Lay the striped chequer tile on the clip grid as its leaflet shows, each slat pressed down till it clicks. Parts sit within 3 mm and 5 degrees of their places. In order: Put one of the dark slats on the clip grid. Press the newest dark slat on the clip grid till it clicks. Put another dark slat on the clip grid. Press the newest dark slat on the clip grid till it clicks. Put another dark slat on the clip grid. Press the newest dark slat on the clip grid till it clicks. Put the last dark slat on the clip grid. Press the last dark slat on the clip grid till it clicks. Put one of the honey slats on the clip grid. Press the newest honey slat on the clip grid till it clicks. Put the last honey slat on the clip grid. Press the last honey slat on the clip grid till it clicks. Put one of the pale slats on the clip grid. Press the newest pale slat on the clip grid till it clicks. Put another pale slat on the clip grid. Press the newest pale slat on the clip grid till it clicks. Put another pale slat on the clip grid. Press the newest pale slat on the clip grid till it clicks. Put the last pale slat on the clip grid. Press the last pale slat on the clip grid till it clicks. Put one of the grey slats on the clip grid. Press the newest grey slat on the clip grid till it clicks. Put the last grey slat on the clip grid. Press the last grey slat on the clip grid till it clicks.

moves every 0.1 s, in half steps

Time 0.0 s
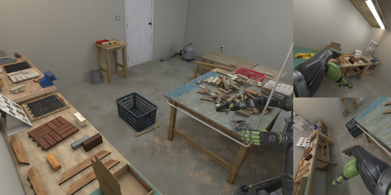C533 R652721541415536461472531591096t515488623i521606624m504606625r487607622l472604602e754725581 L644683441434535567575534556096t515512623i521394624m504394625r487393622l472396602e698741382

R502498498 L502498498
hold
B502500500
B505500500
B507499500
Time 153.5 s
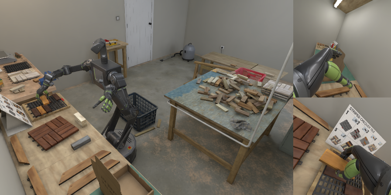C533 R263743609500600500423500437042t515518625i524575626m506575625r489543556l478542551e290709701 L422683494446535423431534564096t515512623i521394624m504394625r487393622l472396602e467742557

hold
hold
hold
E509506
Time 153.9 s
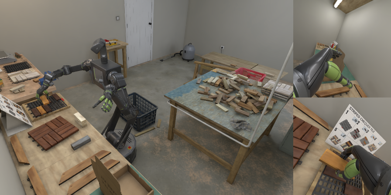C533 R263743610500600500423500437042t515518625i524575626m506575625r489543556l478542551e290709701 L422683495446535423431534564096t515512623i521394624m504394625r487393622l472396602e467742557

E530518
E553532
E563537
E551530
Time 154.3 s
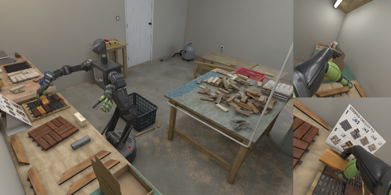C533 R263744610500600500423500437042t515518625i524575626m506575625r489543556l478542551e290709701 L422683495446535423431534564096t515512623i521394624m504394625r487393622l472396602e467742557

hold
hold
Rt500520496m500491498
hold
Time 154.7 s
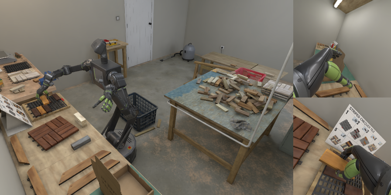C533 R263743610500600500423500437042t515518625i524575626m506575625r489543556l478542551e290709701 L422683495446535423431534564096t515512623i521394624m504394625r487393622l472396602e467742557

hold
hold
R500480511
R495468526499500502500
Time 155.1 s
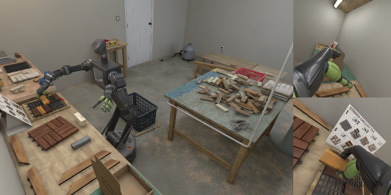C533 R263742610500600500423500437042t514518624i524575626m506575625r489543556l478542551e290709702 L422683495446535423431534564096t515512623i521394624m504394625r487393622l472396602e467742557

R487476560496498509500t503519496
R478500593493498516500
R473518615489498524500
R472528623489496526500
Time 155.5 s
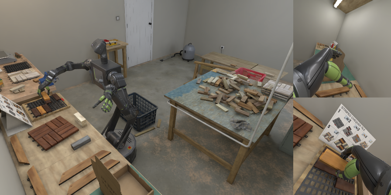C533 R258742627489599495424488436042t515518624i524575626m506575625r489543556l478542551e295703722 L422683495446535423431534564096t515512623i521394624m504394625r487393622l472396602e467742557

R472532621495492515500
R470534618501492503500
R466542612505494489500
R466552605510496478500
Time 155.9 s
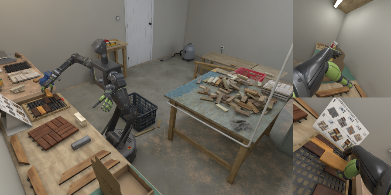C533 R251750653486599493428485432042t515518624i524575626m506575625r489543556l478542551e306687741 L422683495446535423431534564096t515512623i521394624m504394625r487393622l472396602e467742557

R472564582511496476500
R479574556509498480500
R490566528506498487500
R498546510
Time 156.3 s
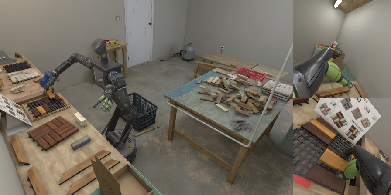C533 R247765667500600499428500430042t515518624i524575626m506575625r489543556l478542551e306688741 L422683495446535423431534564096t515512623i521394624m504394625r487393622l472396602e467742557

R503522499
hold
hold
hold
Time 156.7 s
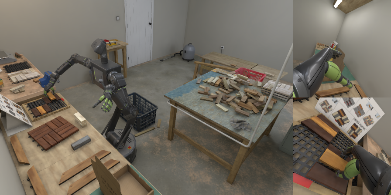C533 R247768667500600500428500430042t515518624i524575626m506575625r489543556l478542551e306690740 L422683495446535423431534564096t515512623i521394624m504394625r487393622l472396602e467742557

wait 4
R503496499
hold
hold
hold
R503506499500502500500
R503514497500504500500
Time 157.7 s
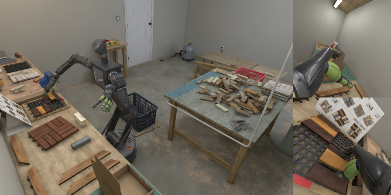C533 R247769666500600500428500431042t515518624i524575626m506575625r489543556l478542551e306690740 L422683495446535423431534564096t515512623i521394624m504394625r487393622l472396602e467742557

R503516497
R502514501t501515498i499492499m500493498
R502508501t500505499i500497499m500498499
Rt500499500i500501500m500501500
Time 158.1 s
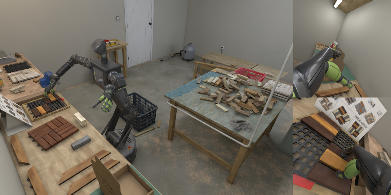C533 R247772666501600500427500432043t515517625i524575626m507575625r489543556l478542551e305692739 L422683495446535423431534564096t515512623i521394624m504394625r487393622l472396602e467742557

Rt500497500i500503500m500503500
Rt500496500i500505500m500505500
Rt500494500i500507500m500506500r500498504l501499504
R502498501t500497500i500504500r500499503l500499503
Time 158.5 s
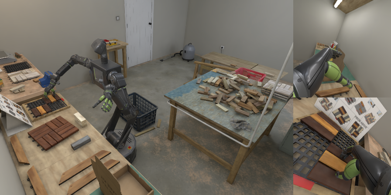C533 R247772666501600500427500432053t515513625i524580626m507580625r490542557l478541552e305692739 L422683495446535423431534564096t515512623i521394624m504394625r487393622l472396602e467742557

Rm500502500r500498506l501498506
R502496501r500500504l500500503
R502486501r500500504l500500503
R501478498499500502500r500500502l500500502
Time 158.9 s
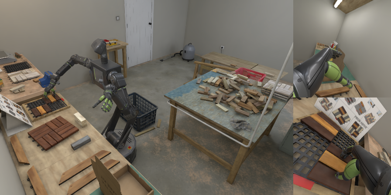C533 R247771666501600500427500432056t515511625i524582626m507582625r490541563l478540557e305691739 L422683495446535423431534564096t515512623i521394624m504394625r487393622l472396602e467742557

R491480491491500509500r500500502
R481486483484500517500
R477494477484500517500r500500501l501500501
R477498477487500514500r500499501
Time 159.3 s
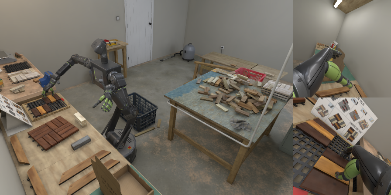C533 R243769663491599491428487432056t515511625i524582626m507582625r490541565l478540559e306691740 L422683495446535423431534564096t515512623i521394624m504394625r487393622l472396602e467742557

R487498485492500508500
Rr500499501
R502498501499500502500
R502498501
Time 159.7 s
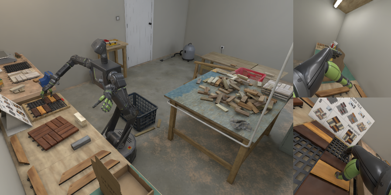C533 R241769660488598488428482433056t515511625i524582626m507582625r490540566l479540559e305693739 L422683495446535423431534564096t515512623i521394624m504394625r487393622l472396602e467742557

hold
R500498500
R500510500
R500520500
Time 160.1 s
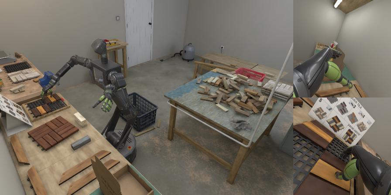C533 R241770660487598488428482433056t515511625i524582626m507582625r490540566l479540559e305693739 L422683495446535423431534564096t515512623i521394624m504394625r487393622l472396602e467742557

R500520500
R502520501t500501500
R502524501t500501500
R499528502
